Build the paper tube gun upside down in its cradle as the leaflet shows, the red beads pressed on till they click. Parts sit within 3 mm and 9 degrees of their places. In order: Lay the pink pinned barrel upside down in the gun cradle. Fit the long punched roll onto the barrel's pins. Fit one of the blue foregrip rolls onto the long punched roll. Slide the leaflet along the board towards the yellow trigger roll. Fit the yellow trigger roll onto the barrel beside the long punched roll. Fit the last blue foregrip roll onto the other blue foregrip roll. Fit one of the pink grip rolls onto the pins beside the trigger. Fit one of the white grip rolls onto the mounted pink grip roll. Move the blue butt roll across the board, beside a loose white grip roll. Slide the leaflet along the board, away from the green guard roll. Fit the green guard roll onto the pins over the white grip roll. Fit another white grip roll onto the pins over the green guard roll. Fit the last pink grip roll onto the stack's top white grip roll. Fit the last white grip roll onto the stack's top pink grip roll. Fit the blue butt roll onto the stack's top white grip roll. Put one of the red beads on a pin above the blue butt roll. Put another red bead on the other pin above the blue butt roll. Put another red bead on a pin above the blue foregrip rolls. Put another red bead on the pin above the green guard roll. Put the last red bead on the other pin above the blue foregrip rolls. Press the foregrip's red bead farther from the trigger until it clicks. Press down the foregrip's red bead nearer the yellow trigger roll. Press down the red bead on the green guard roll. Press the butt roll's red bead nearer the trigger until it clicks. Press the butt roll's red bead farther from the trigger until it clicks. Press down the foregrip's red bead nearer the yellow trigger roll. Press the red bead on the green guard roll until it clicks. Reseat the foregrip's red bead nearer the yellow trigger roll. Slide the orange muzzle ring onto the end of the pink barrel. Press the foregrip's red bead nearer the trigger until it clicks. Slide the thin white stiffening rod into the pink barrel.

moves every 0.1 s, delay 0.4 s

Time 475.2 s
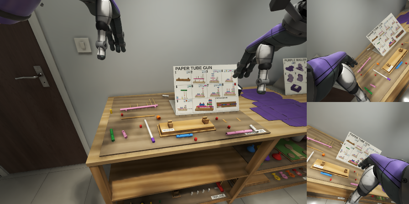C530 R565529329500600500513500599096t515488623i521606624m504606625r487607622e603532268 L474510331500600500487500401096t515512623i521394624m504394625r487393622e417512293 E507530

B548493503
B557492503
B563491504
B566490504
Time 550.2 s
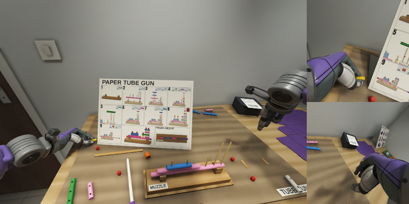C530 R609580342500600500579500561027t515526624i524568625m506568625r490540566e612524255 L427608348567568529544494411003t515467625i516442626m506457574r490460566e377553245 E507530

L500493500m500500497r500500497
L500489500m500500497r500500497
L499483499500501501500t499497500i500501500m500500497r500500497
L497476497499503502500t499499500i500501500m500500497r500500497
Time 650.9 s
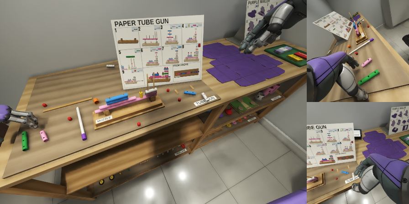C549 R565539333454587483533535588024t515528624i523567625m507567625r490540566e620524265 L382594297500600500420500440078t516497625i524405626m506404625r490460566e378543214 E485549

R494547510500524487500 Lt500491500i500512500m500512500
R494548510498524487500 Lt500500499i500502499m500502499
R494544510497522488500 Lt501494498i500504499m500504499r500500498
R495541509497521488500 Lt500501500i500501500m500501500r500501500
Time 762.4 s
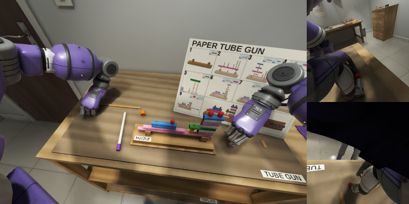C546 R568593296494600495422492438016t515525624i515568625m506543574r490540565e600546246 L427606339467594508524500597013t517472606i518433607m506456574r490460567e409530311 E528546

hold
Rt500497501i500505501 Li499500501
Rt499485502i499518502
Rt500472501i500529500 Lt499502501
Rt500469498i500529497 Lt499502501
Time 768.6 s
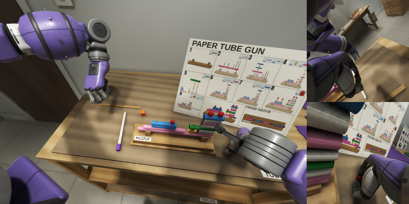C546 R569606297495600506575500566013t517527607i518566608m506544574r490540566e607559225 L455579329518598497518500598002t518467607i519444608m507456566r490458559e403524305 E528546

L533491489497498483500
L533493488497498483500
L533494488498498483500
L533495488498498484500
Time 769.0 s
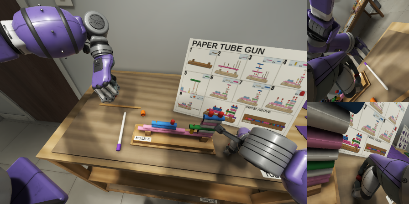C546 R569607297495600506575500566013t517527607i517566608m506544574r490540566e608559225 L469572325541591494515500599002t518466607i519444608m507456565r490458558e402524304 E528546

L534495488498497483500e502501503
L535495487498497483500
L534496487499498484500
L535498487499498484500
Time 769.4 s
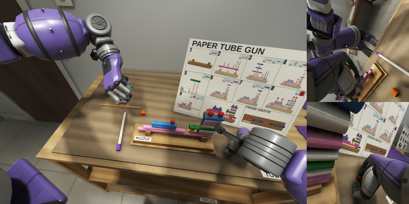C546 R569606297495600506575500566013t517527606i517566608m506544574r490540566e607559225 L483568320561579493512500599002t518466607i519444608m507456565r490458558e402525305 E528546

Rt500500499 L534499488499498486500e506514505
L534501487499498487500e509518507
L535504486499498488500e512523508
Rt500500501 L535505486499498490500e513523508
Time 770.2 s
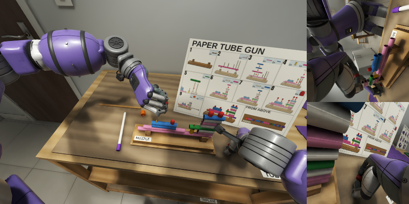C546 R569607297495600506575500566013t517527605i517566607m506544574r490540566e607559225 L513565309588547495506500600002t518466607i519444608m507456565r490458558e407532309 E528546

L521515492i500503499e515526502
L514515495t500499499i500502499m500500501r500500501e510520500
L506510498e505512499
Lm500500502r500501502e501504499
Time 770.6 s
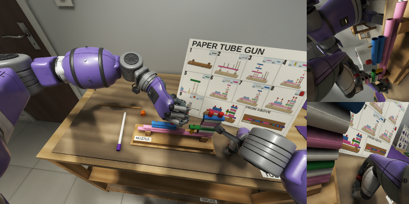C546 R569607297495600506575500566013t517527606i517566608m506544574r490540566e607559225 L527569304593536496504500600002t518466607i519444608m507456565r490458558e414543312 E528546

hold
hold
Rt500503500i500498500
Rt500505500i500495500 L500502500
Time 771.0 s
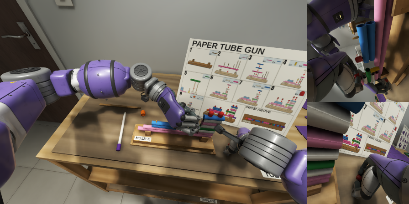C546 R569606297495600506575500566013t517527606i517567608m506544574r490540566e607559225 L534574301594533497503501600002t518466606i518443608m507456566r490458558e419551313 E528546

R500502500 L500504500
Ri500495500 L500505500e500507498
Ri500495500 L500504500e500510497
Rt500502500 L501503500e500509497
Rt500502500i500495500 L501502500e500507497
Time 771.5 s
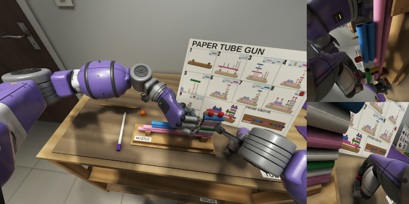C546 R569607297495600506575500566009t517530606i518565608m506544574r490540566e607559225 L534574301594534497503500600002t518466606i518443608m507456567r490459560e419551313 E528546

Rt500503500i500496500 L500503500e500505498
Rt500499500i500499500 Le500506498
R500500500t501502499i501498499m500500498r500500498 L500500500e500500500
Rt501502498m500500497r500500497
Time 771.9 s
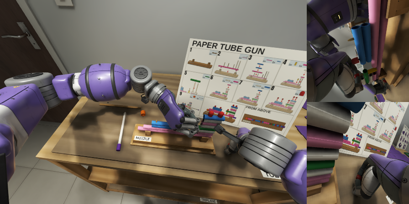C546 R569607297495600506575500566004t517533606i518559607m506544574r490540566e607559225 L534576301594534497503500600002t518466606i518443608m507456567r490459560e420554312 E528546

Rt501504499i501497499m500500497r500500497
Ri500496499m500500497r500500497 L500500500
Rt500503499m500500497r500500497
Rm500500497r500500497
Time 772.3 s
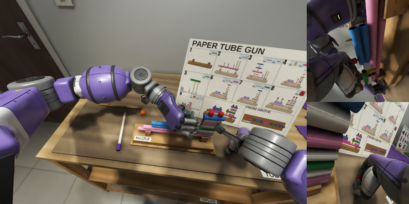C546 R569607297495600506575500566003t517533606i519558608m506544573r490540566e607559225 L534577301594534497503501600002t518466606i518443608m507456567r490459560e420556311 E528546

Rt500504498m500500497r500500497
R500499500m500500497r500501498 L500501500
R500497500 L500502500e500505498
R500495500 L500502500e500507497
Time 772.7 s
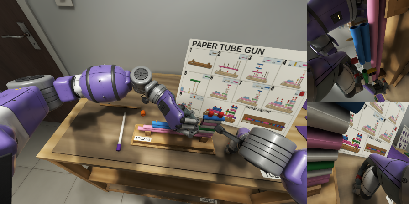C546 R569607297495600506575500566001t518534606i519557608m506544569r490540561e607559225 L534576301594534497503500600002t518466606i518443608m507456567r490459560e420556311 E528546

R500494500t500503499i501496498m500501499r500501499 L500502500e500507497
R500494500 L500502500
R500494500 L500502500
R500494500 L500503500
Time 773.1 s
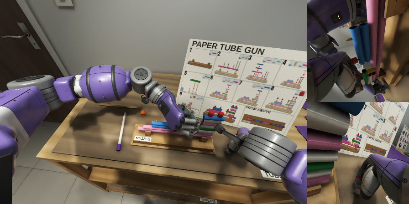C546 R569606297495600506575500566001t518534606i518557608m506544566r490541558e607558225 L534577301594534497503500600002t518466606i518443608m507456567r490459560e420556311 E528546

R500494500 L500503500
hold
hold
R500500500
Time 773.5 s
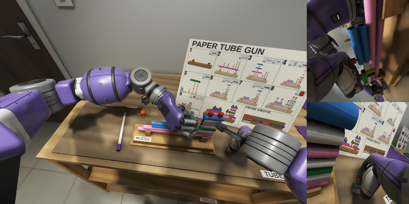C546 R569604297495600506575500566002t517534606i519557608m506545565r490542558e608558225 L534578301594534497503500600002t518466606i518443608m507456567r490459560e420558310 E528546

hold
Lm500500501
Li500501500
Lt500501500i500499500m500500499
Li500499500m500500499
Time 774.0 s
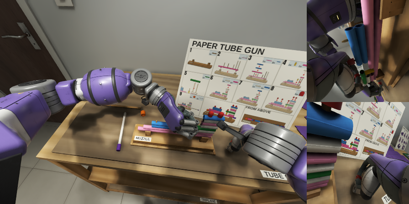C546 R569602297495600506575500566002t517534606i519557608m506545565r490542558e608557225 L534578301594534497503500600002t518466606i518443608m507456567r490459560e420559310 E528546

Lt500502500i500498499
Lt500503500i500498500
Lt500505500i499495500m500500501
Lt500503500i499495500m500500504r500501503
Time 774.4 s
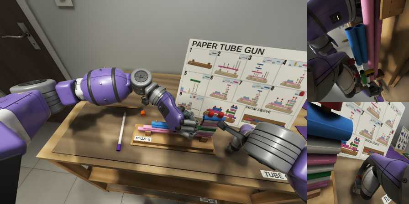C546 R569602297495600506575500566002t517534606i519557608m506545565r490542558e608557225 L534578301594534497503500600003t518467606i518442608m507456567r490459560e420559310 E528546

Lt500501500m500500505r500501505
Lm500500505
Lr500500503
R500492500 Lm499500502
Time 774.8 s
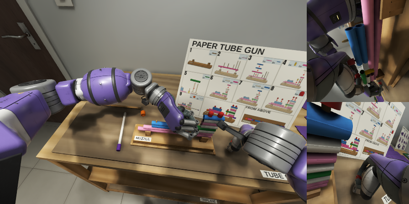C546 R569602297495600506575500566002t517534606i519557608m506545565r490542558e608557225 L534578301594534497503500600010t518471606i518438608m507456567r490459560e420559310 E528546

R500481500 Lt499499500
R500468500 Lm500500501
R500459500e504481508
R497455501499498499500e502477513 L496495501500499500500
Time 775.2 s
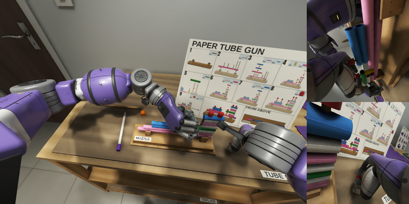C546 R569602297495600506575500566002t517534606i519557608m506545565r490542558e608557225 L534578301594534497503500600011t518471606i517435608m507456573r490460565e420559310 E528546

R494454502497496497500e501472518 L491489502500497502500
R488455503495491494500e498462524 L486486505499493505500
R483458504493487492500e494458528 L483486507498488509500
R480464505491484490500e489464530 L482487509498485512500
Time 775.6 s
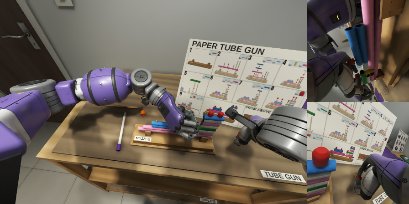C546 R569588297495600506575500566002t517534606i519557608m506545565r490542558e609552227 L533578301594534497503500600010t517471606i517435608m506456574r490460566e420559310 E528546

R478472505491483489500 L482489509497484513500
R478479504492483488500 L483490510495484512500
R477482504493483487500 L483490510494484512500
R477483504494483487500 L483491510494484512500
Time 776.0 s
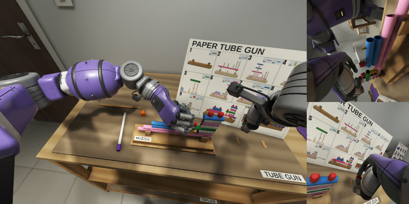C546 R564570298504600499565499576002t517534606i519557608m506545565r490542557e608538236 L527573304590542508490502600010t517471606i517435608m506456574r490460566e414552309 E528546

R477484504494483487500 L483491511494484511500
R477484504495483487500e480478520 L483492511493484511500
R477485503496483487500e480474517 L484494511492483511500
R477486503498483486500t501503500i500495497 L484496511491483510500
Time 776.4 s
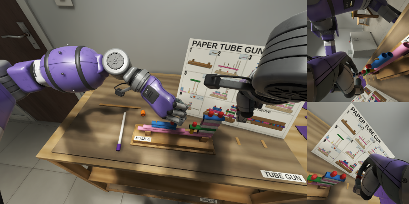C546 R555561299523597491544498590002t517534606i519557608m506545565r490542557e601528248 L520569308578558524467504594010t517471606i517435608m506456574r490460566e406543306 E528546

R478489502498483486500 L485498511490484509500
R477490503499483486500 L485499512490483509500
R477493502500483486500 L486502512489483508500
R478497502501483487500 L486503512489484507500
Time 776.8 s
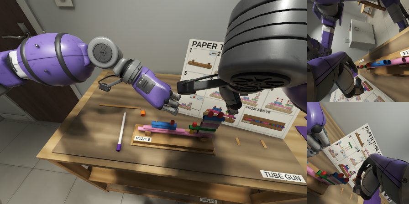C546 R547554301543590493521498598002t517534606i519557608m506545565r490542558e593519256 L512567313560572534445507583010t517471606i517435608m506456574r490460566e401537303 E528546

R478500502502483486500 L486504512489484507500
R479504501502483486500 L486505513489483506500
R479507501503483486500 L486505513488483505500
R479510501504483487500e482491508 L485506513487483504500
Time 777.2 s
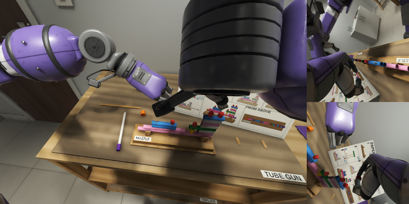C546 R538550302561579505496497600002t518533607i519556607m506545565r490542557e585512262 L506567318543583534426511567010t517471606i517435608m506456574r490460566e398534301 E528546

R479513501505483487500 L486507512488484503500
R479516501506483487500 L486510513488483503500
R480519501506483488500 L486514512488484502500
R480519501507482488500t501505497i501497498 L487517511488484501500
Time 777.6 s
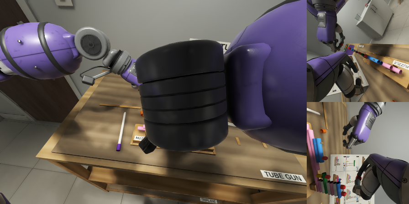C546 R529552303572565524471496596002t518533607i519556607m506545565r490542557e577509266 L499570323529592528412514545010t517471606i517435608m506456574r490460566e396533299 E528546

R481519501507482489500e486514509 L488517509490486501500
R480520501508482489500e488524510 L491516507491488500500
R481520501509483490500e491530510 L493514506494491500500
R481520501510483490500e493530507 L496509503496495500500e498501498
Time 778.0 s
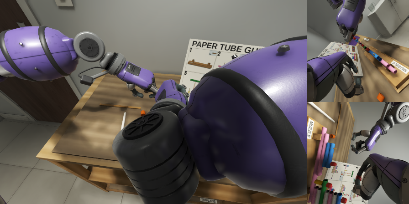C546 R521558305574548547449496586002t518533607i519556607m506545565r490542557e568508270 L493575328520596517404516521010t517471606i517435608m506456574r490460566e394533297 E528546

R482519501511483491500e496529505 L498503501499498500500e499496500
R483519501511483492500e497525503 Le500497500
R485516501510485494500e498522501
R487514502508488495500e500520500
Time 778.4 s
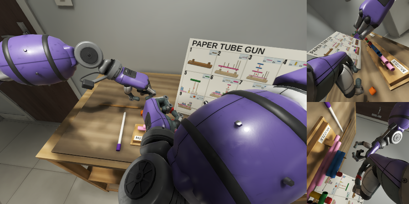C546 R513565306566530569428496570002t518534606i519557607m506545565r490542557e563515274 L489581330518598509402518504010t517471606i517435608m506456574r490460566e393533294 E528546

R490510502506491496500e503517499
R494506501504494498500e504511499
hold
hold
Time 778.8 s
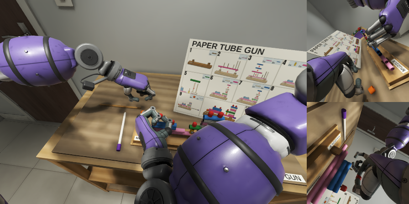C546 R505572307551512585414496551002t518534606i519557607m506545565r490542557e561527276 L489582330518598508402518503010t517471606i517435608m506456574r490460566e392532294 E528546

R500500500
hold
R500502500
R500504500e504510498
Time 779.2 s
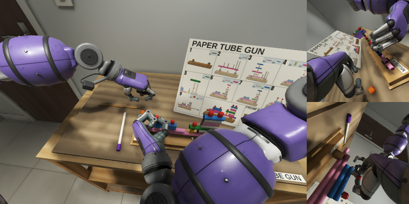C546 R503574308545506589411496545002t518534606i519557607m506545565r490542557e562531276 L489581330518598509402518503010t517471606i517435608m506456574r490460566e392532294 E528546

R500505501e506513497
R500504501e506512497
R500503500e505509498
Re505510497
R500502500e506510497
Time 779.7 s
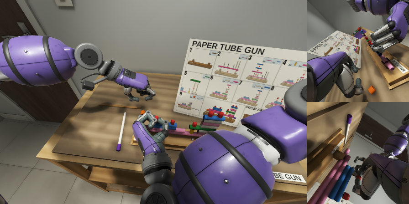C546 R503575308545507589411496545002t518534606i519557607m506545565r490542557e563533275 L489581330518598509402518503010t517471606i517435608m506456574r490460566e392532294 E528546

R500502500e505510497
R500503500e505510497
R500502500e505510496
R500502500e505510496
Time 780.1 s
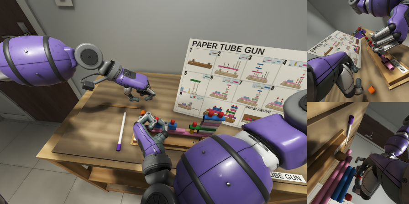C546 R503576308545507589411496545002t518534606i519557607m506545565r490542557e565537274 L489581330518598509402518503010t517471606i517435608m506456574r490460566e392532294 E528546

R500502500e505510496
Re503507497
hold
hold
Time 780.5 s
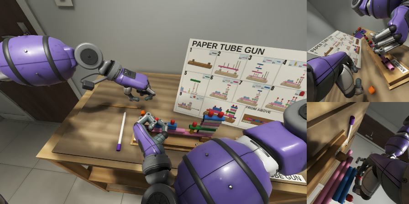C546 R503577308545507589411496545002t518534606i519557607m506545565r490542557e567542273 L489581330518598509402518503010t517471606i517435608m506456574r490460566e392532294 E528546

hold
Rt500502499i500498499 L500505501503498502500t500505500i500496500
Rt500501500i500499500 L500510502506496504500t499507500i499493500
Rt500499500i500501500 L500513502508496505500
Rt500498500i500501500 L500513503509496505500t500503500
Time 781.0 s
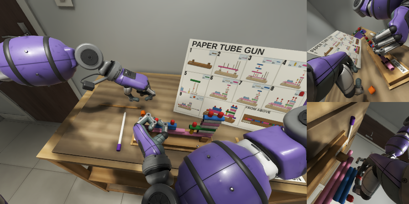C546 R503577308545507589411496545002t518534606i519557607m506545565r490542557e569544272 L489582330518598509402518503010t517471606i517435608m506456574r490460566e392532294 E528546

Rt500498500i500502500 L500514502509496505500
R500499500t500497500i500503500 L500514502509495506500
R500492500t500496500i500505500m500499503r500499502e504501498 L500515502508495506500
R500484500t500498500i499505500m500499505r500499505e506498498 L500517503508496505500
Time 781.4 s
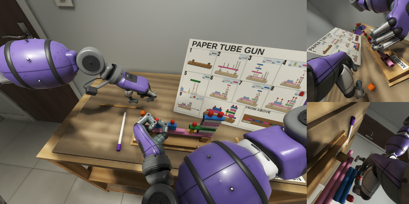C546 R503577308545507589411496545003t518533607i519558608m506545565r490542557e569544272 L489585331513598516401513500019t516477606i517429608m506456574r490460566e392533295 E528546

R499480501495502504500m500499507r500499506e505495499 L500519502507497505500
R497479502491504508500m500500506r500499505 L500521501506497504500
R496481502487506513500r500499503 L500523501505498503500
R496484502485508516500m500500502r500500502 L500523501
